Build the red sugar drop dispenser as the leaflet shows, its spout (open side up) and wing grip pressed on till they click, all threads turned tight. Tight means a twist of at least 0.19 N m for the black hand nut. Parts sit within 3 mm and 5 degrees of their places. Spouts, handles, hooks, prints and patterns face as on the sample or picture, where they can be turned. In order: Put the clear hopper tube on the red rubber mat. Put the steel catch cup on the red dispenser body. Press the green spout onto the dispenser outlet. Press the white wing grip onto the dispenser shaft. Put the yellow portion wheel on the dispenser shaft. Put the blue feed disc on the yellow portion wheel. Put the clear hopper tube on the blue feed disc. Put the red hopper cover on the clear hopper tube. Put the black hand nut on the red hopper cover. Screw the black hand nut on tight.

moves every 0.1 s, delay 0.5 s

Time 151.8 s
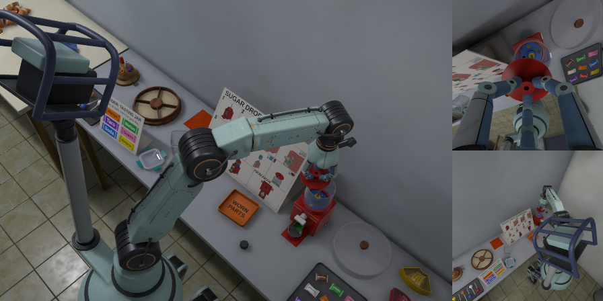C554 R572761415500600501484501401020t500481646i515508646m485509647e489701389

hold
hold
R500506500
R500513500
R500515500
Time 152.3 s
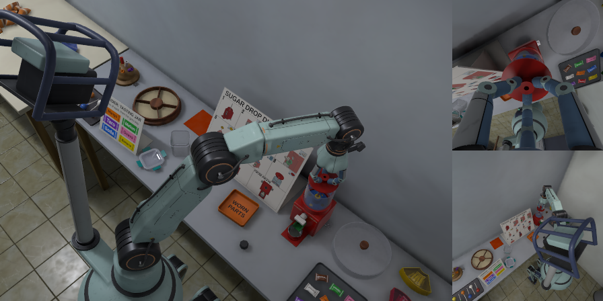C554 R578765415500600501484501401020t500481647i515508646m484508647e495705390

R501514500
R500511500
R500508501
R500506500
R500505500
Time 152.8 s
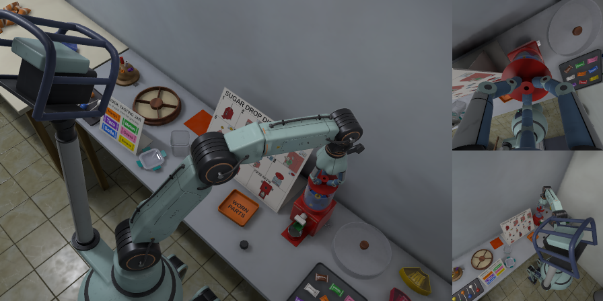C554 R578768415500600501484501401020t500481647i515508646m484508647e495705390

hold
hold
hold
R500501500t500506497i494495497m506495497
Rt500499500i499500500m501500500
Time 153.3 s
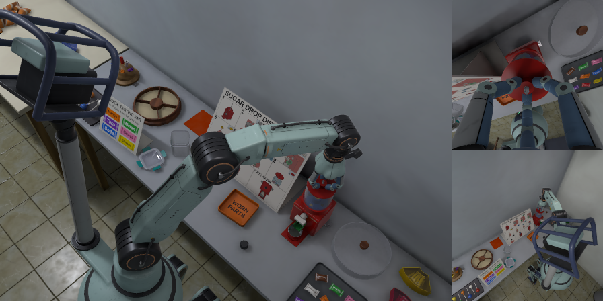C554 R578774415500600501484501401020t500481647i515508646m484508647e495705390

Rt500498500i502501500m498501500
Rt500496500i504502500m496502500
Rt500490500i510506500m490506500
Rt500487500i515509500m486509500
Rt500491500i515509500m485509500
Rt500497500i513508500m488508500
Rm492505500
hold
R500498500i502501500
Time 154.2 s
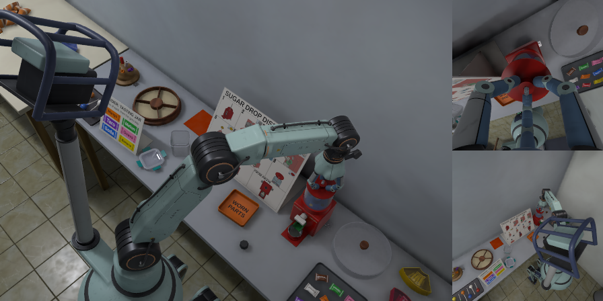C554 R578774415500600501484501401028t500475647i518510646m481510646e495705390

R500494500i500500499m500501500
R500484499500499500500i496498500m504498500
R499472499500497500500i495497501m506497501
R496471498500490499500i495497501m505496501
R492480496501478498500
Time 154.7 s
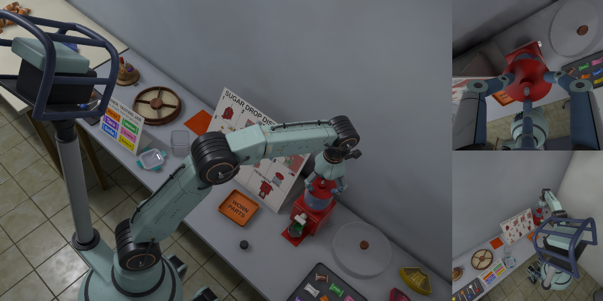C554 R578774415500600501484501401058t500467647i534520646m466520646e495705390

R487489493501470498500
R483495490500467498500
R481499489499467498500
R479502489499467498500
R478506488500467499500
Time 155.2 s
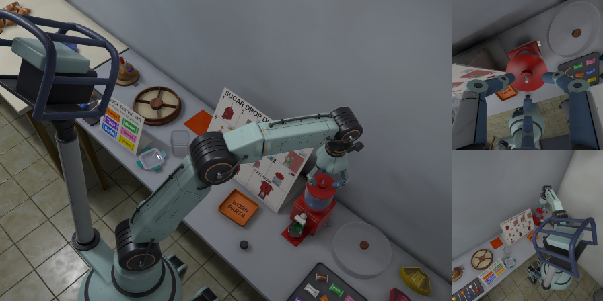C554 R577765414500600501491501400053t500467647i531518647m470518647e494704389

R477509488499467500500
R477512489499467500500
R477514490499467499500
R477517490499467499500
R477519491499467500500
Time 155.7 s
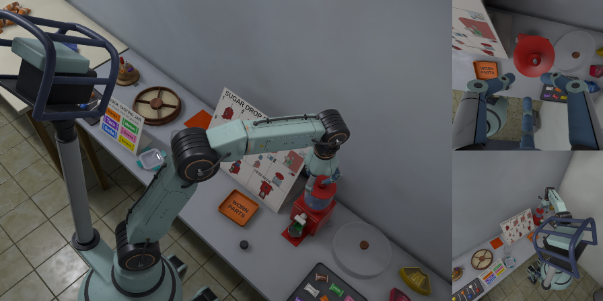C554 R568762409503600502549500413050t500467647i529517647m471516647e482696386

R478520491499467500500
R478521491499467500500
R478523491499467500500
R478524492499467500500
R478524492499467500500
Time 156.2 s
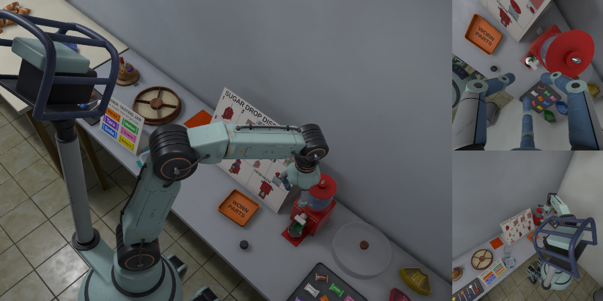C554 R555769403503600503591499457050t500467647i529517647m471516647e470690383

R479524492499467500500
R480524492499467500500
R480525492499467500500
R479525492499467500500
R479525493499467500500
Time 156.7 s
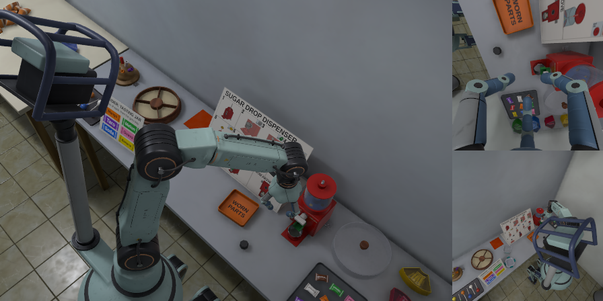C554 R543781399501600503598498518050t500467647i529517647m471516647e463688381

R481525493499467499500
R481525493499466499500
R482525493499467500500
R484525494499467500500
R486524495499467499500
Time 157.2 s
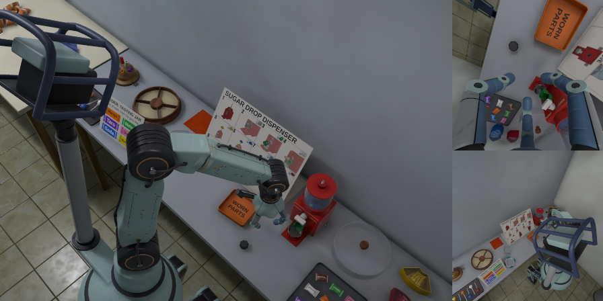C554 R532795394500600502569498572050t500467647i529517647m471516647e459687381

R488523496499467499500
R492524497499474500500
R496526499499486500500
R499521500
R500509500
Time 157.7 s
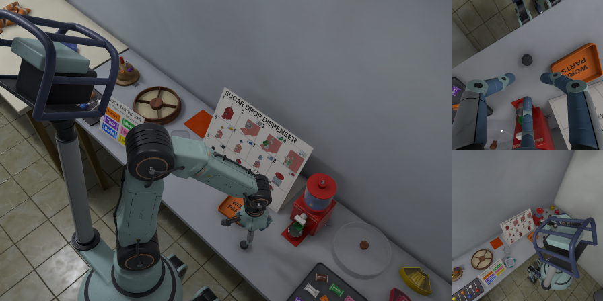C554 R522808390500600501514499599050t500467647i529517647m471516647e459687381

hold
hold
R499506500500500500500t500506500i496497500m505497500
R497513500
R498516500t500506500i496497500m506497500
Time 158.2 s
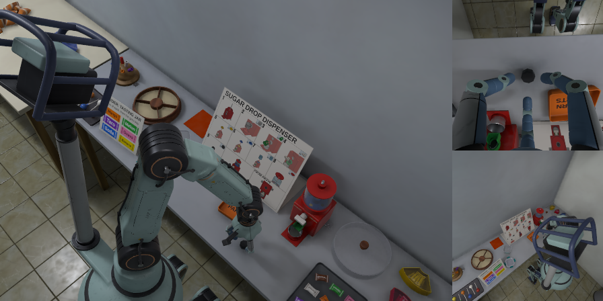C554 R518821389500600500477500597050t500467647i529517647m471516647e467689383

R499514500t500506500i495498500m506497500
R499511500t500506500i495498500m505497500
R500508501500500500500t500506500i495498500m506497500
Rt500506500i496497500m506497500
Rt500506500i496497500m506497500
